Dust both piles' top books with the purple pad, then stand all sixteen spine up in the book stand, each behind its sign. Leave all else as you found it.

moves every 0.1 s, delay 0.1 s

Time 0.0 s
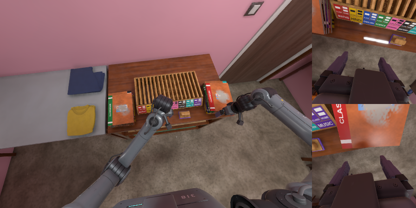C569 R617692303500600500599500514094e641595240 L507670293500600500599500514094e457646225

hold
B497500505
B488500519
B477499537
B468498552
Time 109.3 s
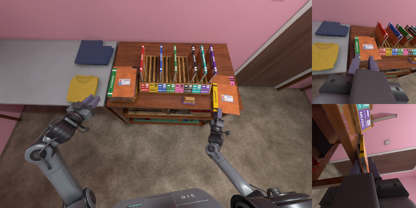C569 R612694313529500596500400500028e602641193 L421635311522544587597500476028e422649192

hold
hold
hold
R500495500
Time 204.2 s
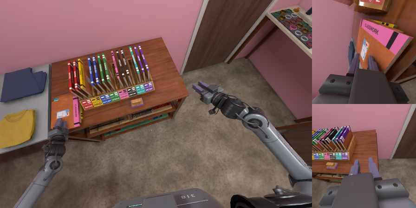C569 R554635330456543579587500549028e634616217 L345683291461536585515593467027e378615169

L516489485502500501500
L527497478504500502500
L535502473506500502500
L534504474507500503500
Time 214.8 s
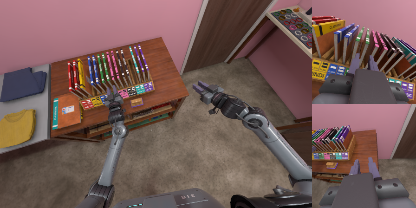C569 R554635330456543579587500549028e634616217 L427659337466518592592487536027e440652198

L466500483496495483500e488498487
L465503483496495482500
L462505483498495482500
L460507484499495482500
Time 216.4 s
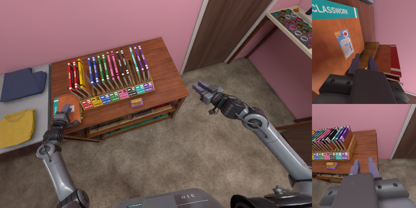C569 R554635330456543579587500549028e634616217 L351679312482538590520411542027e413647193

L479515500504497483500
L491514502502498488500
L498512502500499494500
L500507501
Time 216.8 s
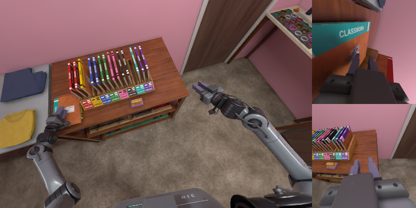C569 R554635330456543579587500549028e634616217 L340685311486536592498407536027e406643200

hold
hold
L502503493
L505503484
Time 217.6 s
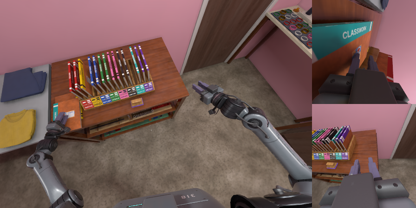C569 R554636330456543579587500549028e634616217 L343686302487536592495407536027e409645193

L506495482
L504488486
L500489475502500500500
L498496460504500500500
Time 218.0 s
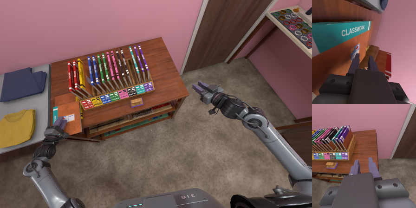C569 R554635330456543579587500549028e634616217 L345683292487536592495407536027e413646185

L497501450504500501500
L497501450504500501500
L497501452504500501500
L497503455506500501500
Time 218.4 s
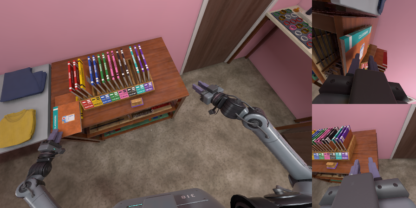C569 R554635330456543579587500549028e634616217 L344683271486531594496405530027e417645173

L496512465510500501500
L495520480515500502500
L496522496518500503500
L496519506517500503500
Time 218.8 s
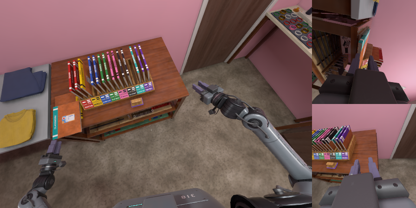C569 R554636330456543578587500549028e634616217 L343689258486513598498401513027e416642167

L494511515510500501500
L493504521503499500500
L494501520
L497501513500500500500
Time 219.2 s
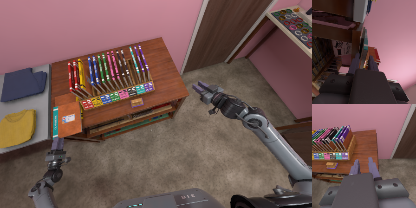C569 R554636330456543579587500549028e634616217 L340693266485499599500400499027e406641178

L498500506
hold
hold
hold
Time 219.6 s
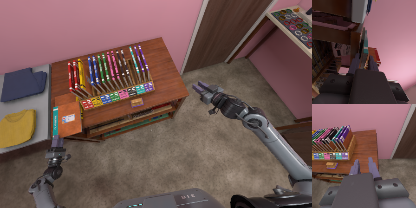C569 R554635330456543579587500549028e634616217 L339693268485499599500400499027e404641180

hold
hold
L500501499
hold
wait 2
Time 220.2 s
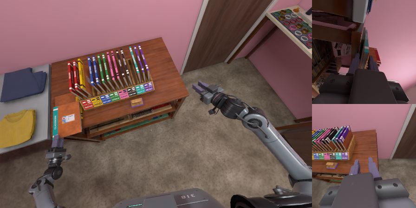C569 R554635330456543579587500549028e634616217 L339694268485500599500400500027e404641180

L500500500500500500472
hold
hold
hold
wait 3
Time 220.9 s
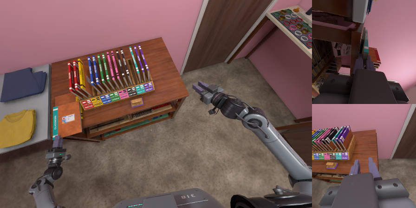C569 R554635330456543579587500549028e634616217 L339694268485500599500400500011e404641180

hold
L501495501
L501485501
L501469504502500501500
L500454508505499502500
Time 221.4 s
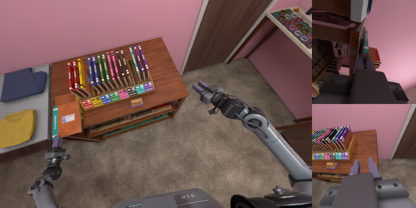C569 R554636330456543579587500549028e634616217 L340692268485501599500400501011e407642178

L500445512507498503500
L501444513508498504500
L502444514508498505500
L504445515507498505500
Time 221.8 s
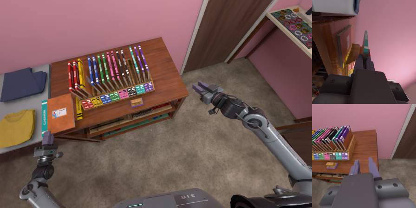C569 R554635330456543579587500549028e634616217 L340670272483495598504400496011e417646176

L508447518505498505500
L514451521504499507500
L521456525503499509500
L526461528501499510500
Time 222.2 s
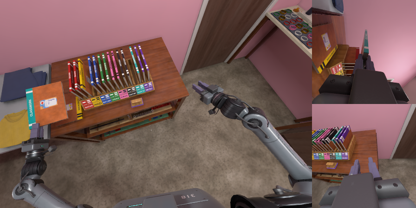C569 R554635330456543579587500549028e634616217 L344647280481489597513401491011e425649180

L530465530499500510500
L532470530498500511500
L535474531498500511500
L538477532497501511500
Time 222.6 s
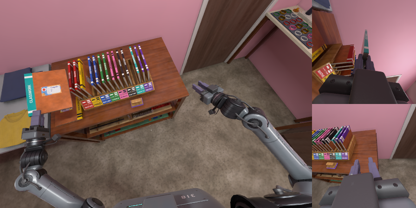C569 R554635330456543579587500549028e634616217 L357632292481490598529404496011e432651185

L539480533496501512500
L539482533496500512500
L540484533496500512500
L541485533495501511500
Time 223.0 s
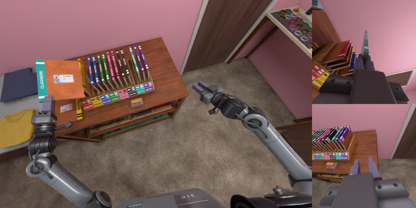C569 R554635330456543579587500549028e634616217 L371625305482494598544410503011e438652191

L540486533495501511500
L540486534495501512500
L540487533495501512500
L541487533495500512500
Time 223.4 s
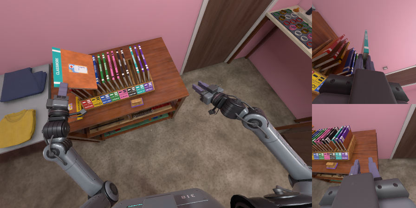C569 R554636330456543579587500549028e634616217 L391618322482503598561422513011e445652200

L541486533495500512500
L541486533495501511500e505497520
L540486533495501512500e499497520
L539487532494501512500e506494525
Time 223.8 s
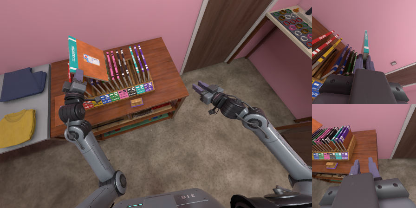C569 R554635330456543579587500549028e634616217 L409613336481511598574436521011e452650210

L541487533494500512500e509491530
L541486534495500512500e504490533
L540486533495501512500e489489536
L538486532494501512500e488485539
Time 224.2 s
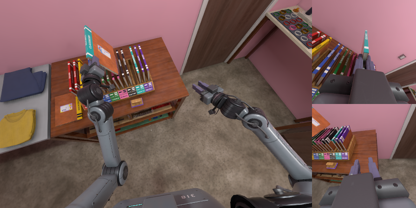C569 R554635330456543579587500549028e634616217 L427607351478518596584454528011e454647224

L538489532494500512500e499481539
L541494533494500512500
L541505530493501513500
L537518526492502513500
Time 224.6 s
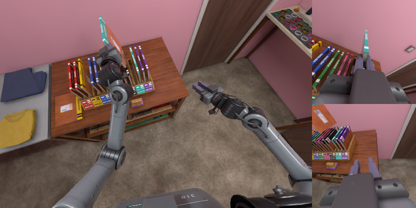C569 R554635330456543579587500549028e634616217 L445603365474525593591474532011e453638243

L528533519492502511500
L519544511492502509500
L510546503494501507500
L504539499496501504500
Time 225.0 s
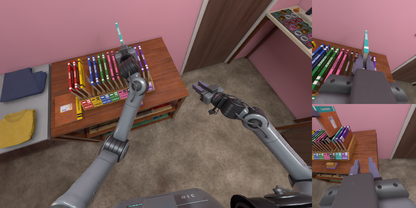C569 R554635330456543579587500549028e634616217 L457617374471533590594494532011e457633248

L501525499498501502500
L500510500
hold
hold
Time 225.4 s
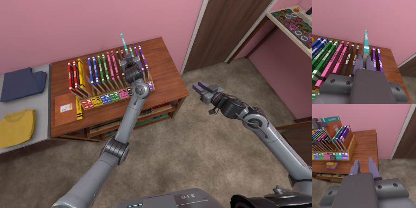C569 R554635330456543579587500549028e634616217 L459629374471536589595500532011e457635246

hold
L499499500
hold
L499498501
L499498501502500501500
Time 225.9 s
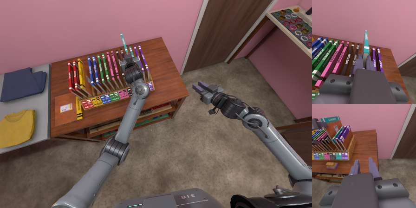C569 R554635330456543579587500549028e634616217 L458629374471536589595500531011e457635246

hold
hold
hold
L500507499502500501500
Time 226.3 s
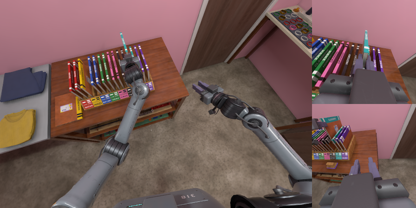C569 R554635330456543579587500549028e634616217 L458629374471535589595500531011e456635246

L501516496504500501500
L504524487509500503500
L507525478514500505500
L509528475515500505500
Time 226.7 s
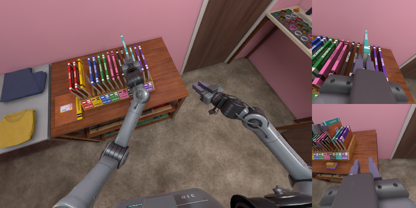C569 R554635330456543579587500549028e634616217 L459635372470528591595500532011e456639240

L508527476514500504500
L508518477509500503500
L507510479
L503512490e497503492
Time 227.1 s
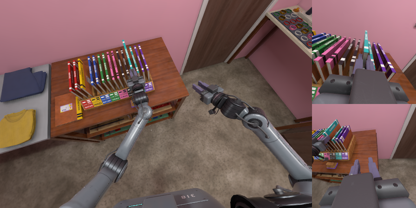C569 R554635330456543579587500549028e634616217 L463646361469508595595500531011e453646227

L499521502498500499500
L497528508495500498500
L497528510496500499500
L498517507498500500500
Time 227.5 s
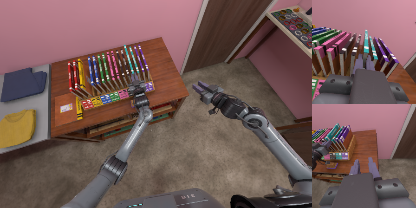C569 R554635330456543579587500549028e634616217 L463655360469512594595500531011e453646226

hold
hold
hold
L500501499500500500516
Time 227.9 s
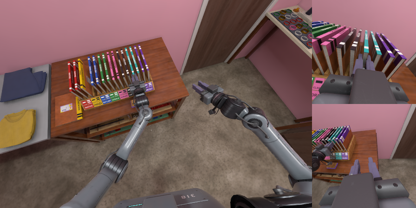C569 R554635330456543579587500549028e634616217 L462659361469514594595500531011e454645228

hold
L501500498
hold
L501500497
L501500497
L501499496
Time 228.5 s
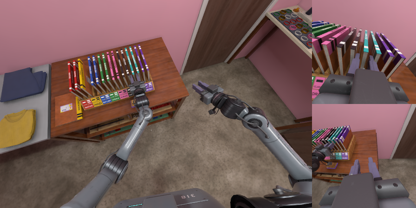C569 R554635330456543579587500549028e634616217 L463659361469514594595500531027e454646227

L501499494
L503498489
L503498484499500500500
L495496477495501501500
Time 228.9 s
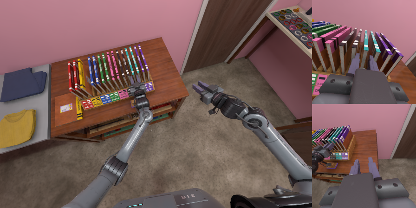C569 R554635330456543579587500549028e634616217 L463659358469514594595500531027e454647224

L483494473490502501500
L471493475486503502500
L463493479483503502500
L460493481482503502500e471502492
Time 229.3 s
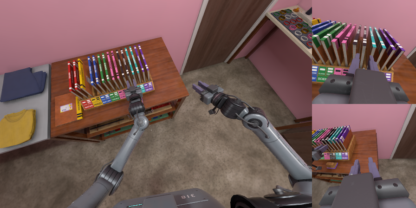C569 R554635330456543578587500549028e634616217 L457656347471527592596506528027e447650215

L461493480481504502500
L460493479481504503500
L459493479481503503500
L457494479482503503500
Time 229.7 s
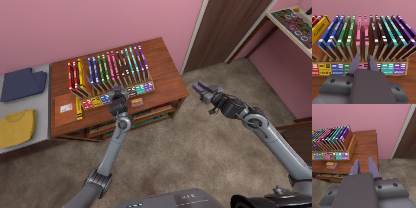C569 R554635330456543579587500549028e634616217 L442653339475548584597515521027e435650212

L454496478483504505500
L451501477484505507500
L449504478485506509500
L449507479488507511500
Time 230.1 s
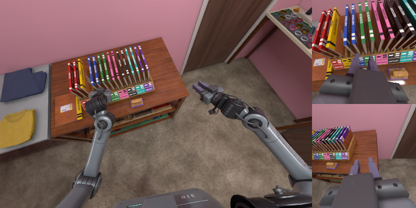C569 R554635330456543579587500549028e634616217 L419651328475568568596528507027e425649211

L449509481492507512500
L449513483494508514500
L449515484497508515500
L450518486499509516500
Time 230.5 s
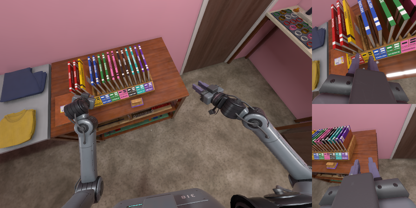C569 R554635330456543579587500549028e634616217 L396655319469573561589545491027e429650205

L453520487501509516500e521503488
L457521489503510516500
L460521491504510516500
L460520491505510516500
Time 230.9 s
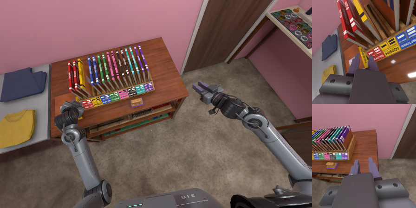C569 R554635330456543579587500549028e634616217 L378663314462565565576563481027e437652199

L459520491505510515500
L460521492505510515500
L462521492505510516500
L463521491504510516500
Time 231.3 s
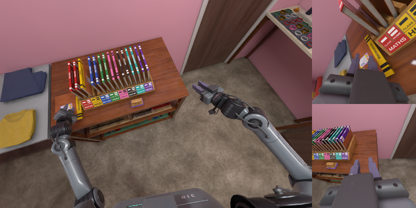C569 R554635330456543579587500549028e634616217 L358673310459549577552582475027e429651192

L466522490502509516500e476493494
L477523491499508516500
L490525493496506515500
L497522495496503510500
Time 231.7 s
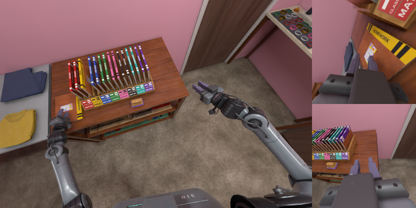C569 R554636330456543579587500549028e634616217 L344683306460537584526592472027e418648188

L500515497497501505500
L500507499
L500504500
hold
